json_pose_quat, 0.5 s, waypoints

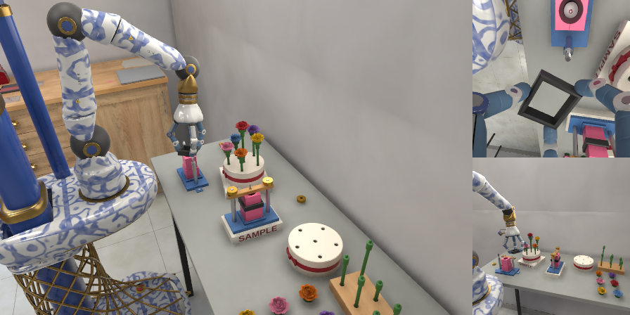R 337 -81 180, -16 -15 -97, 83 -56 -5, 60, tips 0 -35 145, 35 19 146, -34 18 146. Base. Camera 77 -1016 735, 35 77 -53, 90 -44 -5
{"arm": {"position": [0.337, -0.081, 0.180], "rotation": [0.030, 0.877, 0.468, -0.108], "gripper": 0.060, "thumb": [0.000, -0.035, 0.145], "index": [0.035, 0.019, 0.146], "middle": [-0.034, 0.018, 0.146]}, "base": [0.000, 0.000, 0.000]}

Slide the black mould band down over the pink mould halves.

{"arm": {"position": [0.367, 0.013, 0.161], "rotation": [-0.001, 0.734, 0.665, -0.138], "gripper": 0.045, "thumb": [0.000, -0.025, 0.143], "index": [0.014, 0.011, 0.140], "middle": [-0.014, 0.011, 0.140]}}
